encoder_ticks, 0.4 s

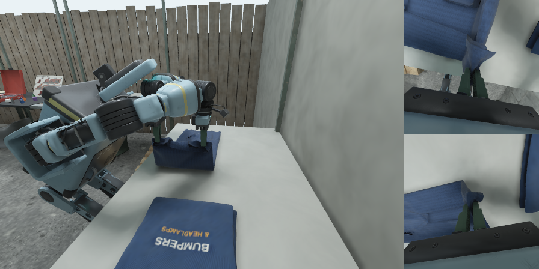R joints 149 10 -98 68 -68 96 56, 581 -39 161, 0 -1 -100, 2 -100 1, 9. L joints 149 7 -83 101 115 -95 97, 384 -41 163, -1 1 -100, 1 -100 -1, 7. Torso joints 264. Base. Camera 693 -697 481, -16 90 -39, 98 18 0
3746,2160,934,2823,1278,3135,2689,9,3744,2131,1099,3201,3359,973,3151,7,264,0,0,2048

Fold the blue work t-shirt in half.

3746,2159,934,2821,1278,3136,2688,7,3744,2131,1099,3200,3359,973,3150,5,264,1,47,2049
